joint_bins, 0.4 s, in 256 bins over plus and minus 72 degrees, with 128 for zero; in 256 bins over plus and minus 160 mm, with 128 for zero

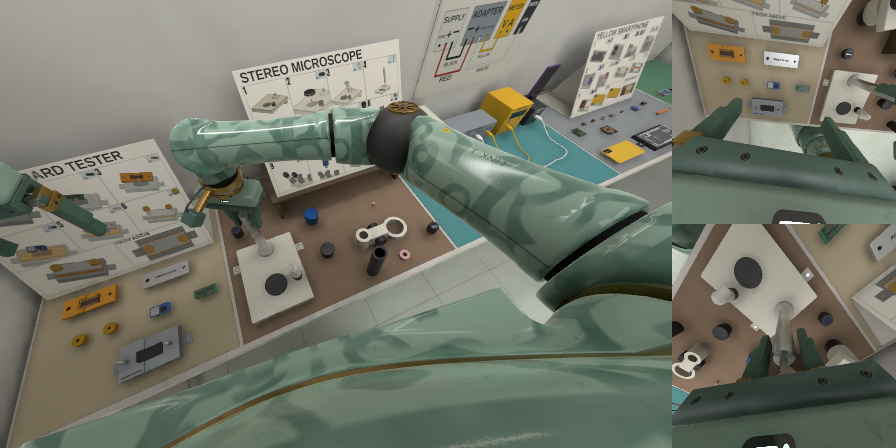R joints 85 -6 -90 71 112 -106 -46, 451 97 170, -1 0 -100, 39 92 0, 36. L joints 104 73 -88 119 136 -119 87, 404 346 308, 2 0 -100, 1 -100 0, 110. Torso joints 335. Base. Camera 133 -19 604, 50 -15 -85, -28 -96 0

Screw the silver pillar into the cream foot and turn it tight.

121 128 138 129 122 118 44 84 128 128 128 128 128 128 128 255 128 128 128 128
